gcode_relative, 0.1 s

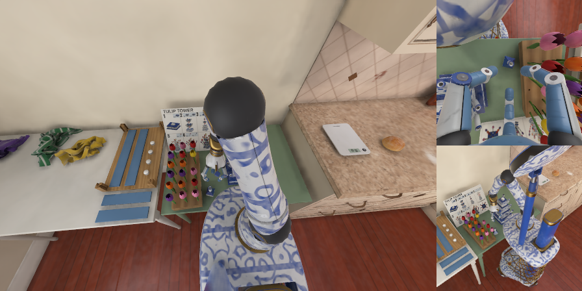R 290 149 200, -31 14 -94, 51 86 -4, 47, tips 0 -32 147, 27 16 147, -27 16 147. Base. Camera 12 146 866, 57 -4 -82, -7 -100 0

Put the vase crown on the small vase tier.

G91 G1 X-3.7 Y7.1 Z-13.9 A0.8 B0.8 C3.3 S47.4
